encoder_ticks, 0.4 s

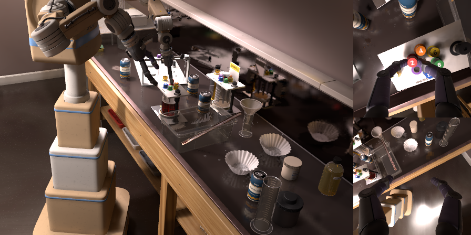R joints 100 80 -69 117 -84 3 -139, 415 -421 486, 54 17 -82, 3 -98 -18, 84, tips 0 -51 146, 0 50 146. L joints 88 10 -121 78 -56 -7 -106, 465 161 199, 21 2 -98, 9 -100 0, 16, tips 0 17 146, 0 -15 146. Torso joints 748. Base. Camera 492 -1705 1059, 1 86 -50, 100 3 7
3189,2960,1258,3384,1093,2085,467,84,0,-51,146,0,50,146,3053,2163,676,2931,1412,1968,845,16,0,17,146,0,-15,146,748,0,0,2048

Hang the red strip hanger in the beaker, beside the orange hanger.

3189,2960,1258,3385,1093,2085,467,84,0,-51,146,0,50,146,3041,2160,671,2920,1422,1963,840,1,0,1,138,0,9,135,748,0,0,2048
